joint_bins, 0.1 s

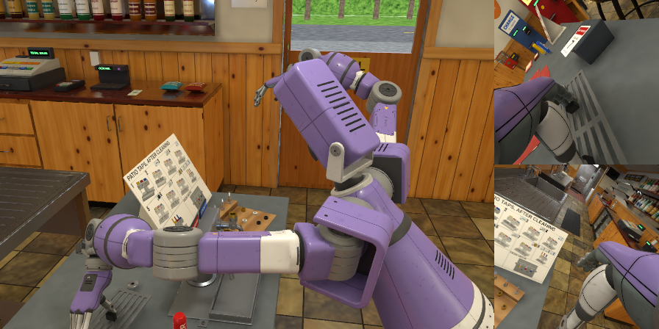R joints 25 119 23 76 126 -66 -9, 523 -452 392, 12 7 -99, 98 12 12, 96, tips 15 -12 123, 21 106 124, 4 106 125, -13 107 122. L joints 130 39 -117 61 77 -103 118, 567 411 60, -21 1 -98, 21 -98 -5, 96, tips 8 14 120, 22 -102 124, 4 -103 125, -13 -118 115. Torso joints 324. Base. Camera -72 880 789, 42 -81 -40, -89 -46 0

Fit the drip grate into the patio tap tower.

128 128 128 127 128 128 128 255 128 128 128 128 128 128 128 128 128 128 128 128 139 129 128 130 130 120 124 232 128 128 128 128 128 128 128 128 128 128 128 128 127 128 128 128
